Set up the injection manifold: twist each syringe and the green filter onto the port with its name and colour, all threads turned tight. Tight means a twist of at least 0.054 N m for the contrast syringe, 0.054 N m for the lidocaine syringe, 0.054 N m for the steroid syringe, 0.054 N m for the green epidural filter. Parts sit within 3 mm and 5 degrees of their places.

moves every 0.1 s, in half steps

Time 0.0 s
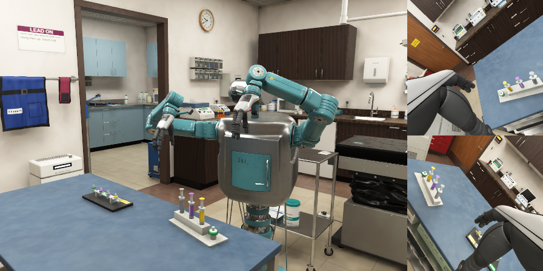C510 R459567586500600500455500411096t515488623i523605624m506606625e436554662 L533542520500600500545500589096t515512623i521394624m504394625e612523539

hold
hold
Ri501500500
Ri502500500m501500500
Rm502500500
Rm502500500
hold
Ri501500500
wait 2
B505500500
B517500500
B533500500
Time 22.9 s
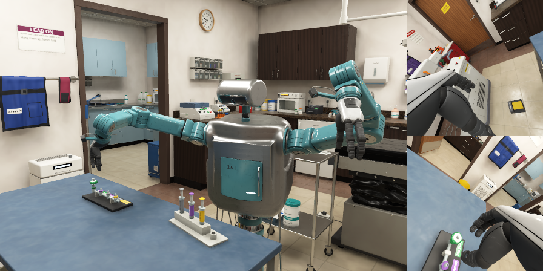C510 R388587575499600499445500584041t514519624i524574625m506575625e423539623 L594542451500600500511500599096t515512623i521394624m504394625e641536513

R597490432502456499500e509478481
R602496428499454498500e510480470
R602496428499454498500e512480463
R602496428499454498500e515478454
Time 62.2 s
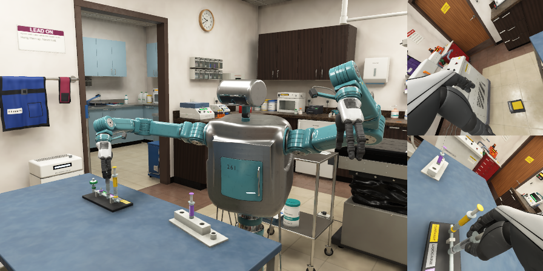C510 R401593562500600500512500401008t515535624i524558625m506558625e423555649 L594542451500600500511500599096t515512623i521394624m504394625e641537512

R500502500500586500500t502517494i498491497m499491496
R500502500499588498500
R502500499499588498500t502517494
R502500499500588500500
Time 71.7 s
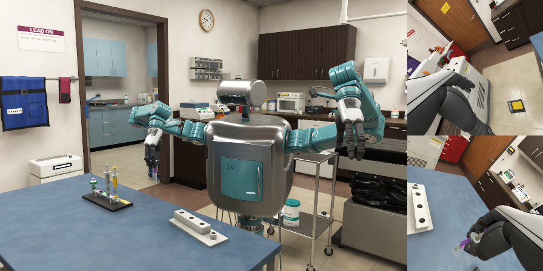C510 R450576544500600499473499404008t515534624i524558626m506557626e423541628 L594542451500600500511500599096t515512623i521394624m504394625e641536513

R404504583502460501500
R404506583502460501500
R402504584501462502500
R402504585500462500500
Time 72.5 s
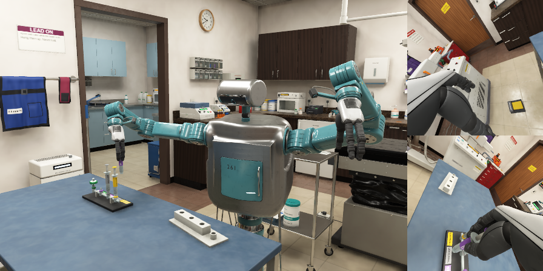C510 R408578578501600499530499405008t515534624i524558626m506557626e427559658 L594542451500600500511500599096t515512623i521394624m504394625e642536513

R391508512501450502500
R410518472502456501500e472454406 Le501500502
R437528450503468503500
R463534459501482504500
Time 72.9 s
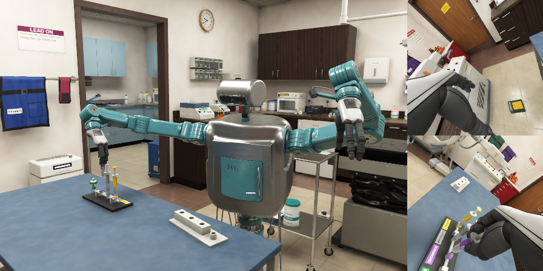C510 R392582572501600499555499417008t515534624i524558626m506557626e422552642 L594542450500600500511500599096t515512623i521394624m504394625e642536513

R485540477
R494526493501498502500
R499508498
hold
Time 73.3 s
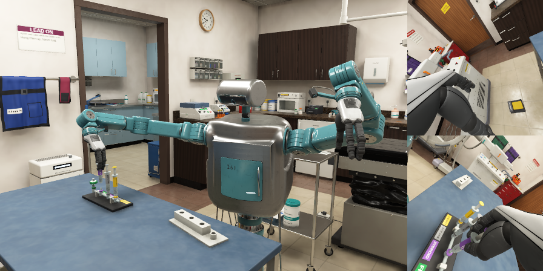C510 R390587571500600500557499418008t515534624i524558626m506557626e421552638 L594542451500600500511500599096t515512623i521394624m504394625e642536513

R501498498501500502500
R500500500
R500500500
R500502500
R498512501498500499500
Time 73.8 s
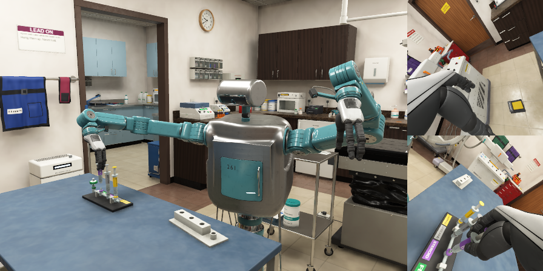C510 R390587571500600500557500418008t515534624i524558626m506557626e421552638 L594542450500600500511500599096t515512623i521394624m504394625e642536513

R498520501495500497500
R499522502495500497500
R498518501
R500514500
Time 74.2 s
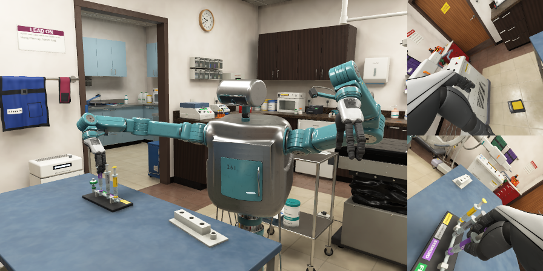C510 R390591571501600497557497418008t515534624i524558626m506557626e421554640 L594542451500600500511500599096t515512623i521394624m504394625e642536513

R500510500
R500506500
R500504500500502500500
R500504500500508500500
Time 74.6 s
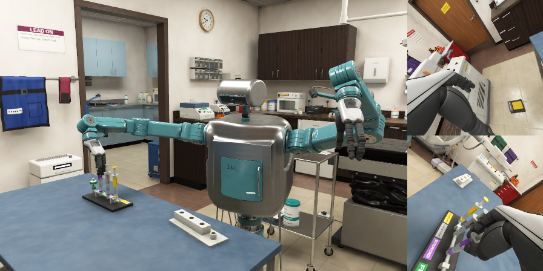C510 R390593571501600497556497417008t516534624i524558626m506557626e422554640 L594542450500600500511500599096t515512623i521394624m504394625e642536513

R500502500502516501500
R500500500502528501500
R498500501502542501500
R498502501504568499500t500512497i499492497m500494497
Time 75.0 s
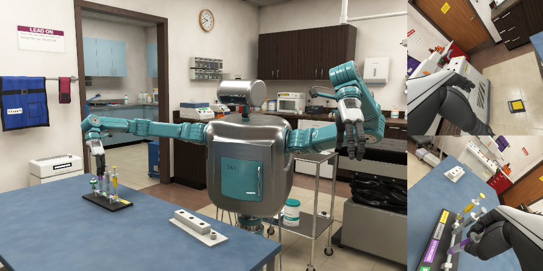C510 R390593571500600499539499408008t515534624i524558626m506557626e423556646 L594542450500600500511500599096t515512623i521394624m504394625e642536513

R500502500504592499500
R500502500502606499500
R500502500500608500500
R500502500498608501500
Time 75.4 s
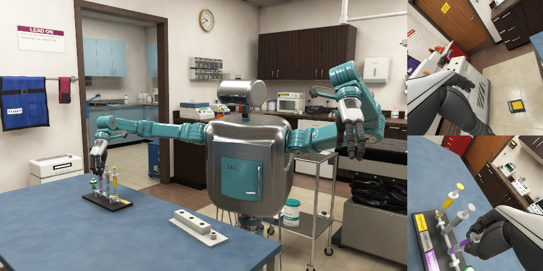C510 R390593571500600501469501405008t515534625i525557625m506557625e426560657 L594542451500600500511500599096t515512623i521394624m504394625e642536513

R502502499498608501500
R502502499500608500500
R500502500500608500500
R499502498500608500500e479472437 Le498500501
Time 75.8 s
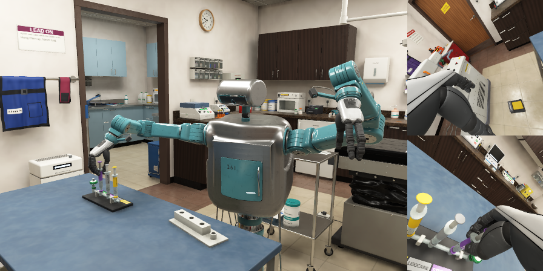C510 R390593571500600500411500454008t514534625i525557625m506557626e425559654 L594542451500600500511500599096t515512623i521394624m504394625e642536513

R499502498500604500500
R499500498500586500500t503512497
R499500498500560500500
R500500500500532500500
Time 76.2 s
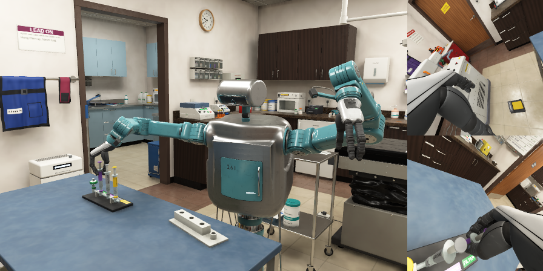C510 R390593571500600499401500513008t514534625i525557625m506557626e422553641 L594542450500600500511500599096t515512623i521394624m504394625e641536513

hold
hold
Rt503510497i498494498m500495497
Rt501505499i499497499m500497499
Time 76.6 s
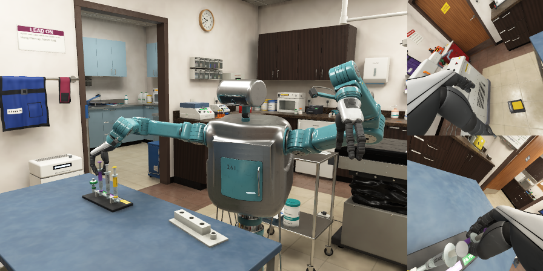C510 R390593571499600500402500518008t514534625i524557625m506557625e422553639 L594542451500600500511500599096t515512623i521394624m504394625e642536513

R499498498502496499500t499500500i501500500m500500501
R499498498502486499500t500499500i500501500m500501500
R499498498500472500500t500498500i500502500m500502500
R500500500499440498500i500502500m500502499
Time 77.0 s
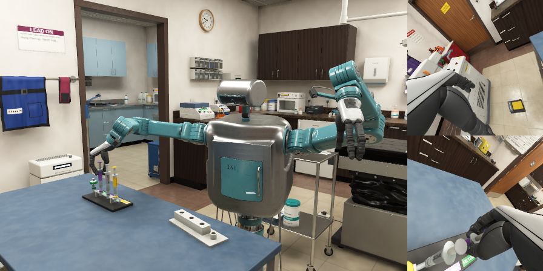C510 R390593571500600500400500508012t514532625i525558626m506559626e422554641 L594542450500600500511500599096t515512623i521394624m504394625e642536513

R500500500499410498500t500497500i500503500m500503500
R501500502500394500500t501494499i500508500m500509499
R501500502498390501500t501495499i499507500
R501500502500392500500m500505500
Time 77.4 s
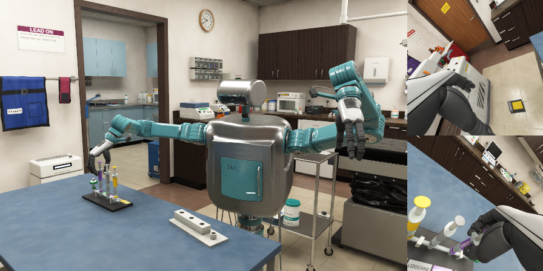C510 R391593571500600501420501440023t515527625i525565625m506566625e425559655 L594542451500600500511500599096t515512623i521394624m504394625e642536513

R499500502500394500500t500499500m500501500
R496500501498394501500
R496502501498394499500
R498500501500394500500t500501500
